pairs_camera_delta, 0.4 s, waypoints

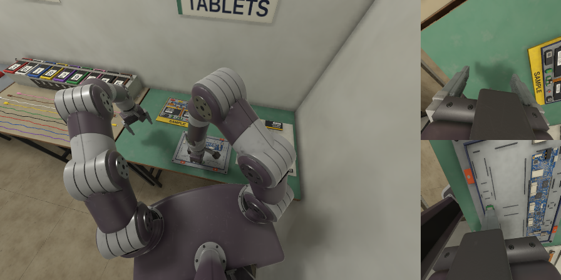R -53 102 748, 0 53 85, 24 -83 51, 0. L -363 -70 787, 0 52 86, 75 -57 34, 94. Base. Camera 721, 0 -52 -85

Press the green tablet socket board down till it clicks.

R: position x=+2 y=+8 z=+9 rotation rx=-0.3 ry=+0.1 rz=+0.2 grip=+1 | L: position x=+0 y=+0 z=+1 rotation rx=+0.0 ry=-0.1 rz=+0.0 | base forward=+0 left=+0 turn_left=+0.1
